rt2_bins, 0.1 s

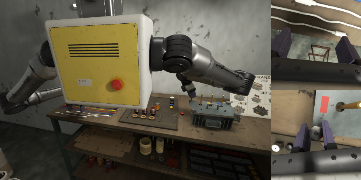R 486 -391 156, 11 -43 -90, -97 -25 1, 27. L 311 441 61, 0 0 -100, 0 -100 0, 94. Base. Camera -451 -207 573, 90 22 -38, 22 -97 -4

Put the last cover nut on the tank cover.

0 128 128 126 128 128 128 253 128 128 128 128 128 128 0 128 128 128
